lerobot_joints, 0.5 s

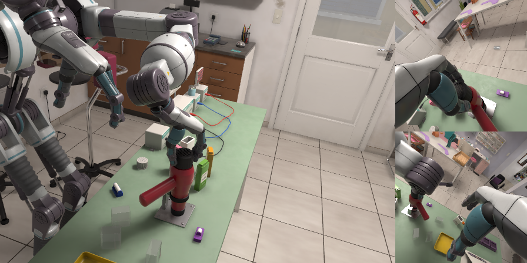R joints 34 100 15 127 88 -74 40, 557 -414 436, 0 0 -100, 100 0 0, 119, tips 21 -14 152, 30 130 154, 6 130 155. L joints 122 0 -99 85 70 -107 132, 714 -188 225, 0 -1 -100, -64 -77 1, 49, tips 23 -22 153, 30 -91 155, 6 -93 154. Torso joints 458. Camera 938 -929 740, -22 85 -48, 94 31 11
{"right_j1.pos": 33.6, "right_j2.pos": 99.5, "right_j3.pos": 14.6, "right_j4.pos": 126.7, "right_j5.pos": 88.0, "right_j6.pos": -73.5, "right_j7.pos": 40.5, "right_grip.pos": 100, "right_thumb_x.pos": 21.3, "right_thumb_y.pos": -13.5, "right_thumb_z.pos": 151.9, "right_index_x.pos": 30.0, "right_index_y.pos": 129.6, "right_index_z.pos": 153.6, "right_middle_x.pos": 5.7, "right_middle_y.pos": 130.3, "right_middle_z.pos": 154.5, "left_j1.pos": 121.7, "left_j2.pos": -0.4, "left_j3.pos": -98.9, "left_j4.pos": 84.9, "left_j5.pos": 70.2, "left_j6.pos": -106.7, "left_j7.pos": 132.5, "left_grip.pos": 41, "left_thumb_x.pos": 22.6, "left_thumb_y.pos": -22.2, "left_thumb_z.pos": 153.1, "left_index_x.pos": 30.2, "left_index_y.pos": -90.8, "left_index_z.pos": 154.7, "left_middle_x.pos": 5.8, "left_middle_y.pos": -92.6, "left_middle_z.pos": 153.9, "t1.pos": 457.9}

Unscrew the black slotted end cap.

{"right_j1.pos": 33.7, "right_j2.pos": 99.5, "right_j3.pos": 14.7, "right_j4.pos": 126.7, "right_j5.pos": 88.1, "right_j6.pos": -73.5, "right_j7.pos": 40.6, "right_grip.pos": 100, "right_thumb_x.pos": 21.2, "right_thumb_y.pos": -13.5, "right_thumb_z.pos": 151.9, "right_index_x.pos": 30.0, "right_index_y.pos": 129.5, "right_index_z.pos": 153.6, "right_middle_x.pos": 5.7, "right_middle_y.pos": 130.2, "right_middle_z.pos": 154.5, "left_j1.pos": 124.6, "left_j2.pos": -10.0, "left_j3.pos": -106.1, "left_j4.pos": 62.1, "left_j5.pos": 99.7, "left_j6.pos": -115.3, "left_j7.pos": 168.3, "left_grip.pos": 29, "left_thumb_x.pos": 23.0, "left_thumb_y.pos": -51.9, "left_thumb_z.pos": 146.0, "left_index_x.pos": 29.1, "left_index_y.pos": -71.6, "left_index_z.pos": 150.0, "left_middle_x.pos": 6.4, "left_middle_y.pos": -82.1, "left_middle_z.pos": 151.1, "t1.pos": 456.7}
